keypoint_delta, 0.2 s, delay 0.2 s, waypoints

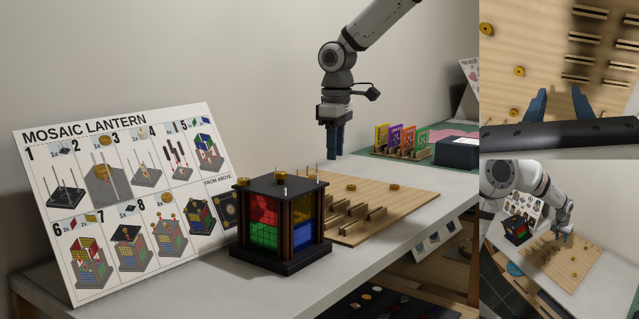R 219 296 1223, 0 100 0, -48 0 -88, 38. Camera 423, -1 24 97, 100 2 0

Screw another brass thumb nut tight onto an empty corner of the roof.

R553539570471499508529500494
